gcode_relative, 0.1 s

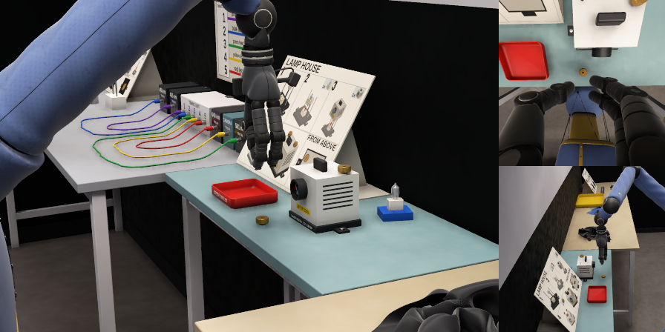R 658 82 141, 1 1 -100, 1 -100 -1, 25, tips 0 -24 176, 15 23 178, -15 23 178. Base. Camera 170 -1401 525, 29 92 -25, 95 -31 -3

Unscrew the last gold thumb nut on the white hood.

G91 G1 X5.6 Y-3.5 Z7.0 A0.1 B-0.2 C-10.9 S24.7
